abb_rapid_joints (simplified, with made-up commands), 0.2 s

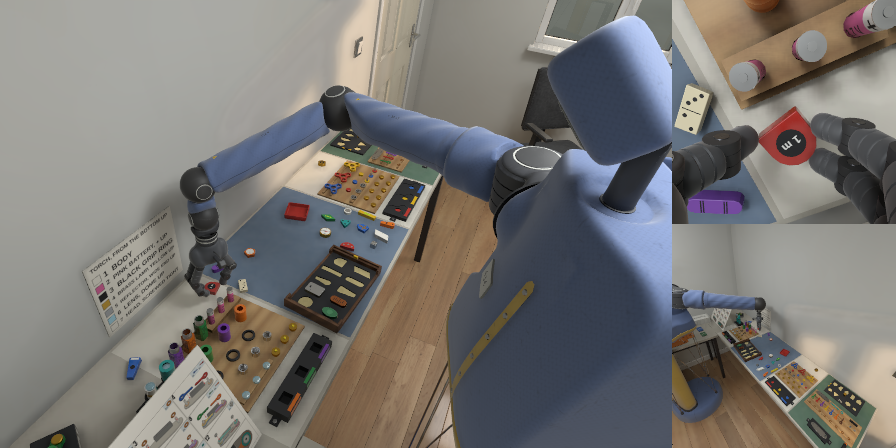R joints 83 46 -103 88 -71 -5 86, 805 -361 887, 1 0 -100, 70 72 1, 40, tips 0 -32 177, 15 30 178, -15 32 178. Torso joints 845. Base. Camera 382 504 1901, 6 -77 -63, -99 -14 7
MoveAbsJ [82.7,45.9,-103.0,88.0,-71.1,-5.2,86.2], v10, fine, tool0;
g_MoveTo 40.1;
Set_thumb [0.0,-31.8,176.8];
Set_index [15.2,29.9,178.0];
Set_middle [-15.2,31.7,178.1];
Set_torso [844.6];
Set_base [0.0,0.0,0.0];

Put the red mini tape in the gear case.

MoveAbsJ [85.1,50.0,-102.5,93.7,-74.4,-4.6,88.9], v300, fine, tool0;
g_MoveTo 25.2;
Set_thumb [0.0,-27.8,175.9];
Set_index [15.2,26.5,177.2];
Set_middle [-15.2,28.7,177.5];
